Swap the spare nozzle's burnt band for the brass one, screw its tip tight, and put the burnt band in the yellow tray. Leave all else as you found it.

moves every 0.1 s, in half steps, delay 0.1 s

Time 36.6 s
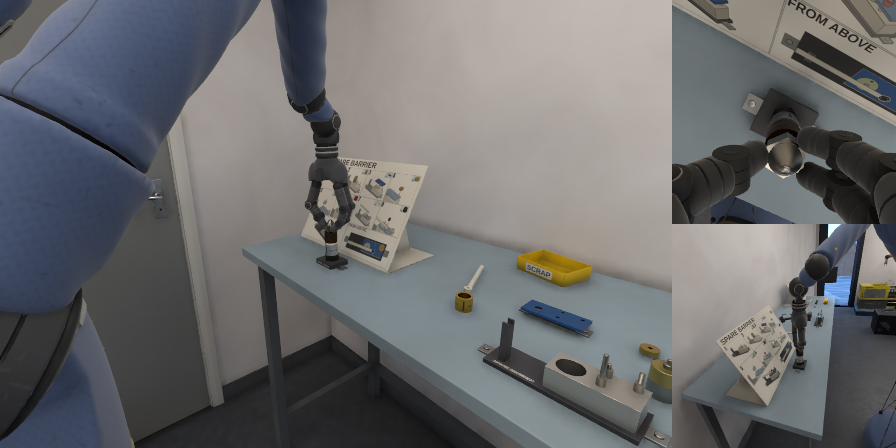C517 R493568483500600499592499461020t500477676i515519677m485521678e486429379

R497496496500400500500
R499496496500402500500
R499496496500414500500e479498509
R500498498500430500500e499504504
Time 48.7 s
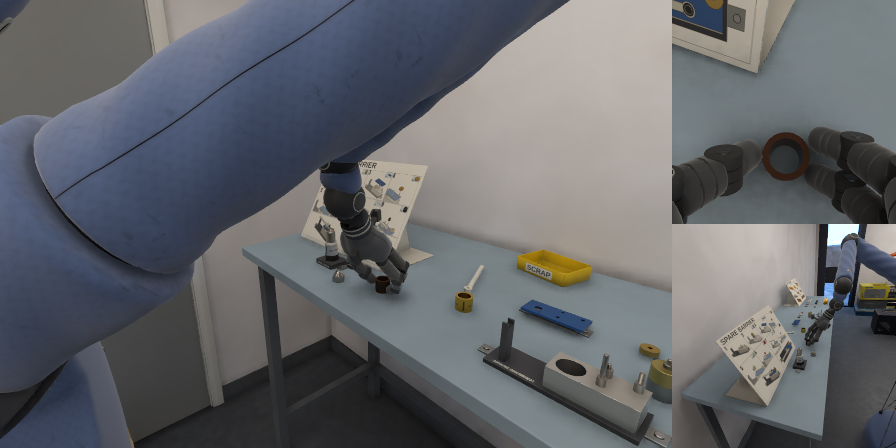C517 R523591440531584545582500443037t500470677i515529678m485529677e549461326

Rm500504501
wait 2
R498488500
R498474500t500496500i500504500m500507501
R496452501t500491500i500509500m500508500
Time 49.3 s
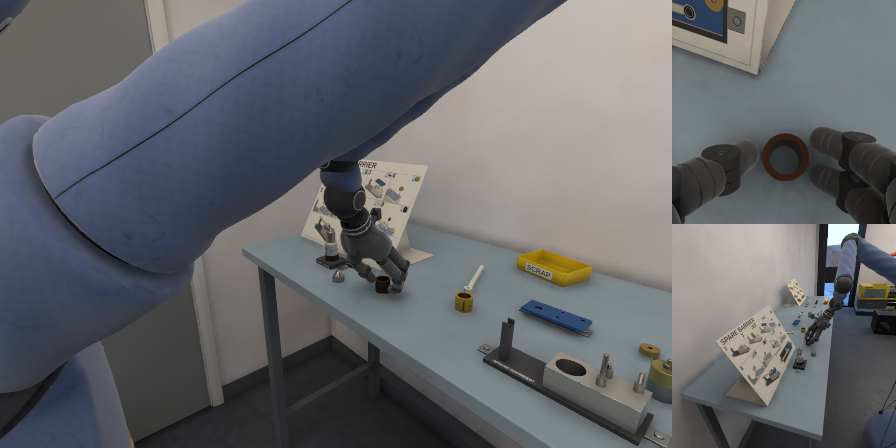C517 R524589440531584545582500443040t500469677i515530678m485533678e549460325

R496432499m500506500e483466468
R502410498i500506500e477456455
R509400495500502500500e479460443
R537416478500508500500e489478431
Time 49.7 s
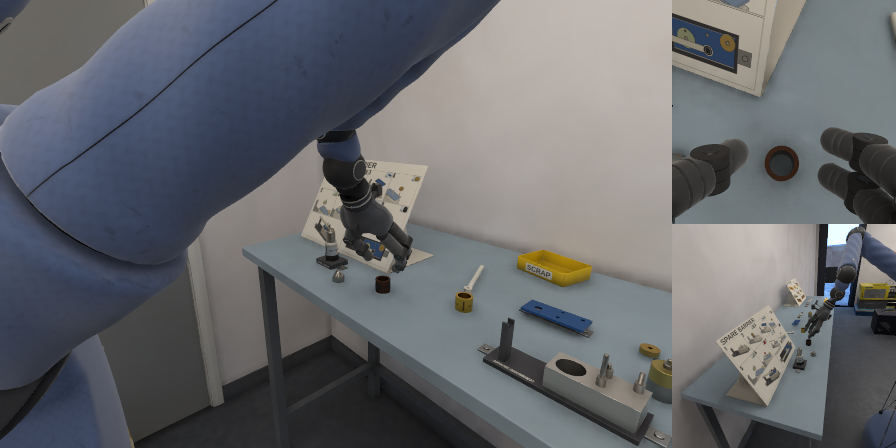C517 R524574439532583545582500443055t500461677i515538678m485538678e545453319

R565442462500514500500e501494425
R583470451498518500500e513512425
R591488448498518500500e516522431
R591498448500518500500e528546433
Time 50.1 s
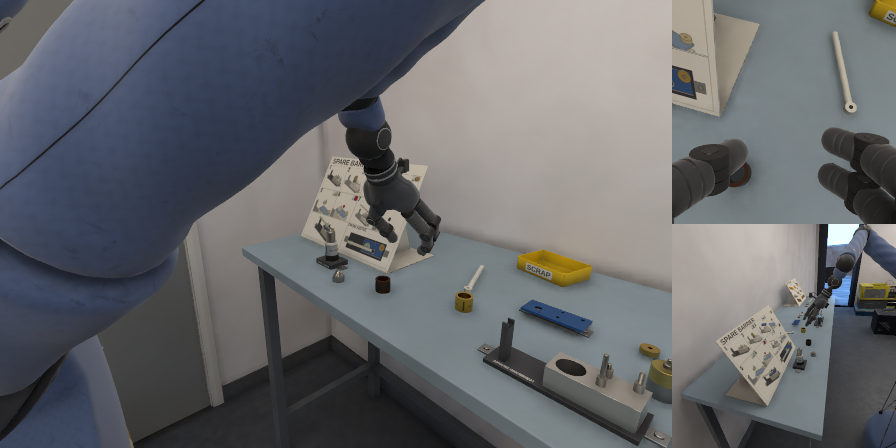C517 R539563431535584542576500435055t500460677i515538678m485538678e544450304

R585498450500518498500e537560438
R578498454500516498500
R563500462498514498500
R541496476498510498500
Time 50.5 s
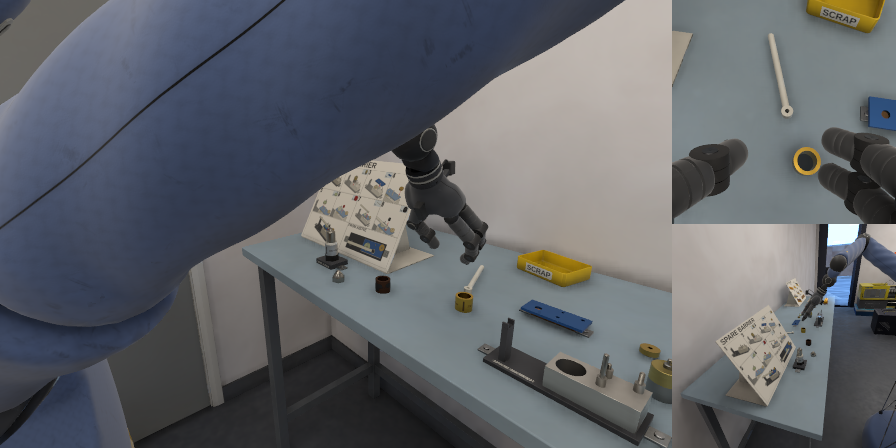C517 R559564419540584537567501426055t500460677i515538678m485539678e550461288

R522496486500506498500
R507496493
R502498498
R498498500
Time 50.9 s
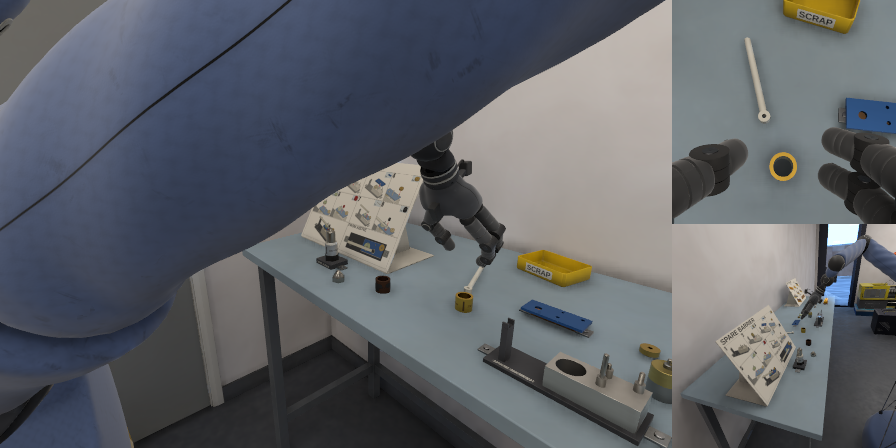C517 R563564417541584535565500424055t500460677i515538678m485539678e551462286

hold
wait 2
R496496501
R496494503
hold
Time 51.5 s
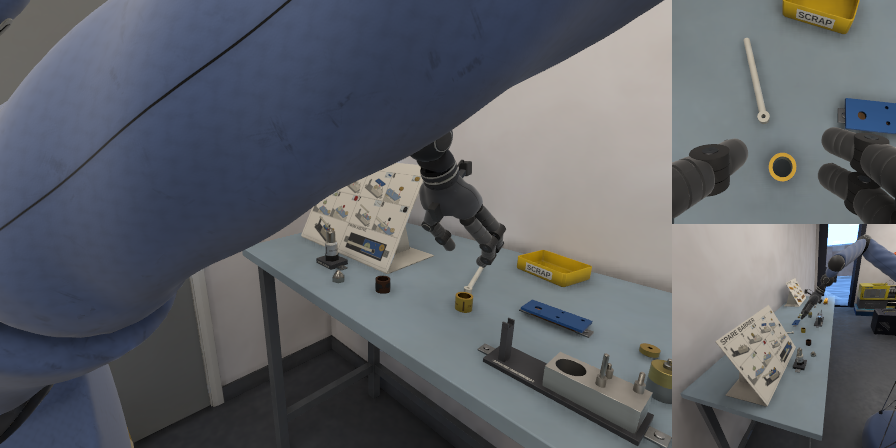C517 R563564417541584535565500424055t500460677i515538678m485539678e551462286

hold
hold
R498508498t500505500i500495500m500495500
R498520498
R496538501t500505500i500495500m500495500
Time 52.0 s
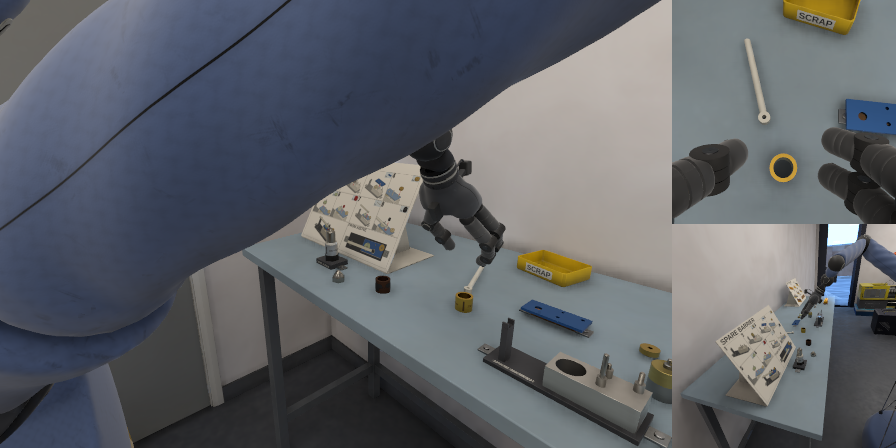C517 R563564417541584535565500424054t500461677i515538678m485538678e551463287

R496558501t500503499i500498500m500498499e532556511
R498574498t500506499i500496500m500495499e538570512
R500582498t500501500i500499500m500499500e530560514
R496568499500500500500t500499500
